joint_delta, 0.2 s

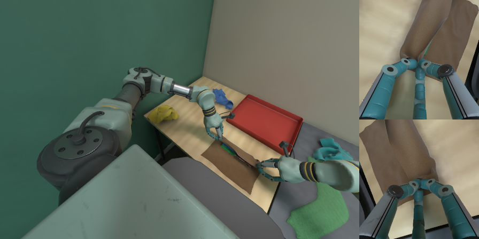R joints 77 48 -99 110 -102 52 -74, 451 -111 45, 3 55 -83, 44 -76 -49, 1, tips 0 -3 148, 5 7 148, -13 6 145. L joints 76 45 -95 103 -96 59 -93, 465 99 48, -4 -56 -83, -60 -65 47, 0, tips 0 5 147, 7 -8 147, -7 -2 143. Torso joints 360. Base. Camera 85 49 590, 49 41 -77, 64 -77 0

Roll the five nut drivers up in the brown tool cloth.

R499501499503497499504499t500512493i486488490m510495495 L499500497503495499499500t500488494i487512491m507502496 B500500500
